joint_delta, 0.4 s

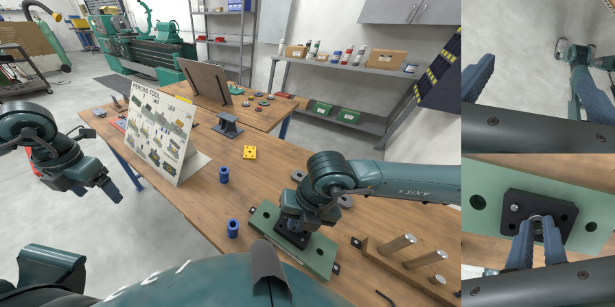R joints 85 41 -94 131 -98 88 -87, 313 -120 68, 0 0 -100, -4 -100 0, 13. L joints 102 101 -95 134 -87 97 -146, 272 389 134, 0 0 -100, 0 -100 0, 97. Torso joints 420. Base. Head 10 42. Camera 111 15 476, 74 13 -66, 18 -98 0

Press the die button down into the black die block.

R483498486493476490498500 L500498500498501501500500 B500500500
